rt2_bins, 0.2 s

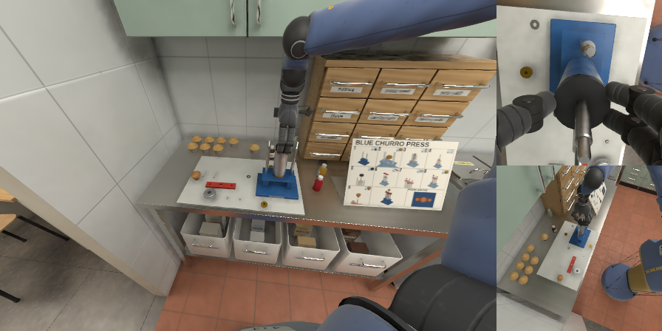R 659 -302 257, 0 0 -100, -94 34 0, 46, tips 0 -34 176, 15 34 178, -15 35 178. Base. Head -14 40. Camera 138 -27 632, 74 -18 -65, -24 -97 0

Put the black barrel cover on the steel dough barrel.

0 128 128 126 128 128 128 203 128 128 128 128 128 128 128 128 128 128 128 128 128 128
